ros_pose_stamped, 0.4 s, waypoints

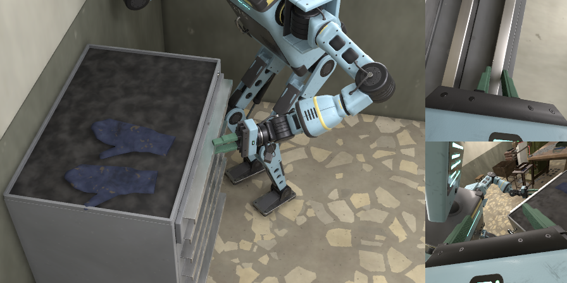R 408 -93 394, -36 89 -29, 93 32 -18, 110. L 521 405 64, 97 -24 1, -1 1 100, 24. Camera 1243 1471 1382, -39 -59 -71, -83 56 -1
right_pose: {position: {x: 0.4082, y: -0.0935, z: 0.3939}, orientation: {x: -0.509, y: -0.622, z: -0.284, w: 0.524}}
right_gripper: {position: 0.1100}
left_pose: {position: {x: 0.5215, y: 0.4055, z: 0.0640}, orientation: {x: 0.554, y: 0.436, z: 0.436, w: 0.559}}
left_gripper: {position: 0.0238}

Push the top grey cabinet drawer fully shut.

right_pose: {position: {x: 0.4093, y: -0.0930, z: 0.3937}, orientation: {x: -0.509, y: -0.622, z: -0.283, w: 0.524}}
left_pose: {position: {x: 0.5364, y: 0.3931, z: 0.0592}, orientation: {x: 0.559, y: 0.440, z: 0.426, w: 0.559}}
left_gripper: {position: 0.0000}
